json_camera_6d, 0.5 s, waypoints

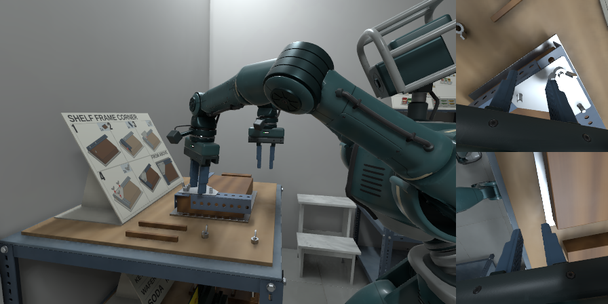R 121 42 865, -2 99 15, -98 -5 19, 27. L -79 88 696, -11 97 20, -52 -23 82, 40. Base. Camera 1133, 2 -99 -15
{"right": {"position": [0.121, 0.042, 0.865], "rotation": [-0.191, 0.143, -0.971, -0.981, -0.047, 0.186], "gripper": 0.027}, "left": {"position": [-0.079, 0.088, 0.696], "rotation": [-0.846, 0.015, -0.533, -0.522, -0.226, 0.822], "gripper": 0.040}, "base": [0.000, 0.000, 0.000]}

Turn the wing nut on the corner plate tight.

{"right": {"position": [0.121, 0.041, 0.864], "rotation": [-0.191, 0.144, -0.971, -0.981, -0.047, 0.186], "gripper": 0.027}, "left": {"position": [-0.117, 0.089, 0.695], "rotation": [-0.748, 0.057, -0.661, -0.656, -0.219, 0.722], "gripper": 0.040}, "base": [0.000, 0.000, 0.000]}
